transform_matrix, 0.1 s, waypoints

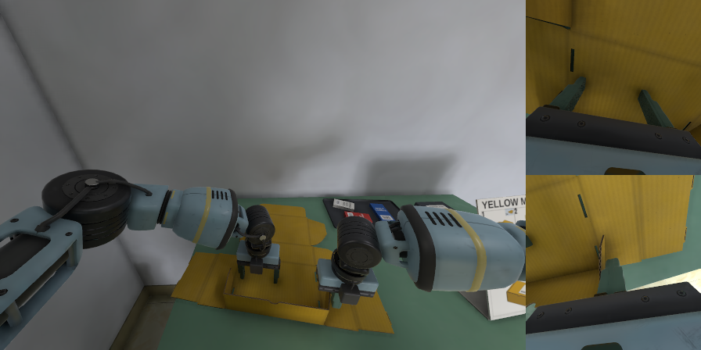R 443 -142 57, 1 -1 -100, -2 -100 1, 0. L 512 57 15, 0 0 -100, -2 -100 0, 89. Base. Camera 190 10 528, 88 10 -46, 11 -99 0
right matrix: 1.000 -0.023 0.005 0.443 -0.023 -1.000 -0.006 -0.142 0.005 0.006 -1.000 0.057; gripper: 0.000
left matrix: 1.000 -0.023 0.004 0.512 -0.023 -1.000 0.001 0.057 0.004 -0.001 -1.000 0.015; gripper: 0.089
base: 0.000 0.000 0.000

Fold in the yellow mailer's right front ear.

right matrix: 1.000 -0.027 0.006 0.453 -0.027 -1.000 -0.005 -0.124 0.006 0.005 -1.000 0.059
left matrix: 1.000 -0.020 -0.005 0.512 -0.020 -1.000 0.010 0.058 -0.005 -0.010 -1.000 0.003; gripper: 0.090
base: 0.000 0.000 -0.001
